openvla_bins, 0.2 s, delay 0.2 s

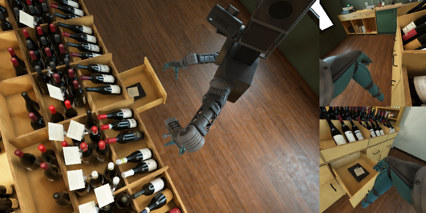R 80 -250 1728, -28 66 70, -80 -56 21, 96, tips 15 -12 123, 21 106 124, 4 106 125, -13 107 122. L 91 287 1507, -32 60 73, -85 -52 5, 96, tips 15 12 123, 21 -106 124, 4 -106 125, -13 -107 122. Base. Camera 1843, 7 -39 -92

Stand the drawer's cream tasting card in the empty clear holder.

128 128 128 128 128 128 255 128 128 128 128 128 128 128 128 128 128 128 128 128 128 128 128 128 128 255 128 128 128 128 128 128 128 128 128 128 128 128 144 145 150
